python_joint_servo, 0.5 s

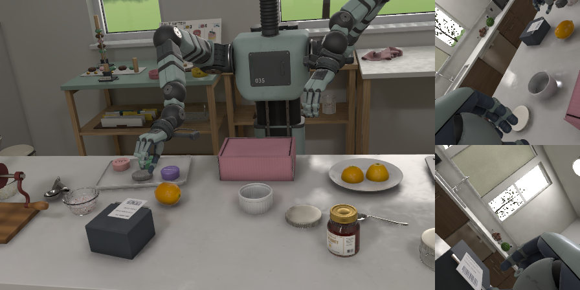R joints 123 19 22 82 18 38 -16, 738 -261 134, 63 -13 -76, 75 -16 65, 15, tips 13 20 104, 13 59 105, 5 36 62, -8 34 55. L joints 156 33 30 113 24 -9 -36, 532 157 202, 11 -6 -99, -90 42 -13, 20, tips 13 -23 104, 17 -56 106, 4 -55 105, -10 -56 102. Torso joints 739. Base. Camera 1788 195 655, -89 -22 -39, -20 97 -10
right.servo_j([2.139, 0.324, 0.389, 1.433, 0.307, 0.668, -0.272])
right.gripper.move(0.015)
right.move_thumb(0.013, 0.020, 0.104)
right.move_index(0.013, 0.059, 0.105)
right.move_middle(0.005, 0.036, 0.062)
right.move_ring(-0.008, 0.034, 0.055)
left.servo_j([2.717, 0.573, 0.530, 1.968, 0.424, -0.154, -0.629])
left.gripper.move(0.020)
left.move_thumb(0.013, -0.023, 0.104)
left.move_index(0.017, -0.056, 0.106)
left.move_middle(0.004, -0.055, 0.105)
left.move_ring(-0.010, -0.056, 0.102)
torso.move(0.739)
base.move(0.000, 0.000, 0.000)

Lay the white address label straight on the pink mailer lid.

right.servo_j([1.945, 0.268, 0.348, 1.249, 0.189, 0.756, -0.279])
right.move_index(0.013, 0.058, 0.105)
right.move_middle(0.005, 0.037, 0.063)
right.move_ring(-0.008, 0.034, 0.056)
left.servo_j([2.722, 0.575, 0.530, 1.974, 0.425, -0.152, -0.627])
left.move_thumb(0.013, -0.023, 0.105)
